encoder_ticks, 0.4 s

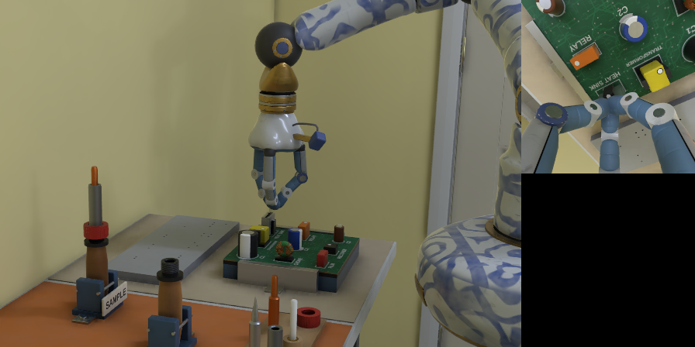R joints -93 -61 -109 107 -65 66 -5, 410 -282 86, 0 0 -100, 97 24 0, 0, tips 0 -5 143, 6 2 144, -3 4 143. Torso joints 542. Base. Camera 419 1029 455, 1 -97 -24, -100 -2 2
995,1357,813,3264,1312,2801,1993,0,0,-5,143,6,2,144,-3,4,143,542,0,0,2048

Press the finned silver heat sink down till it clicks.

972,1339,793,3244,1295,2792,1997,21,0,9,133,-17,-8,126,17,-10,125,542,0,0,2048
